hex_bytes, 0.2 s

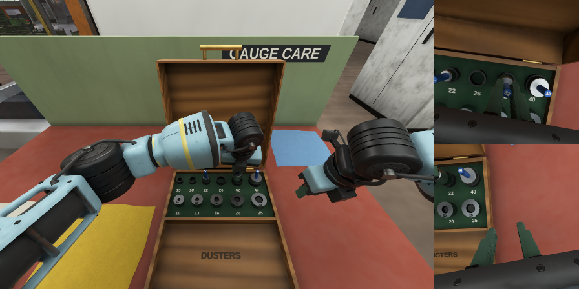R 235 365 230, -4 96 26, 99 -1 17, 34. L 71 426 355, 2 97 26, 100 0 -9, 12. Base. Head 0 41. Camera 517, 0 66 75, 100 0 0

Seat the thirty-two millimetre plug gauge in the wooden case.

800800800800800800B057FB800816800800800FFF800800800800800
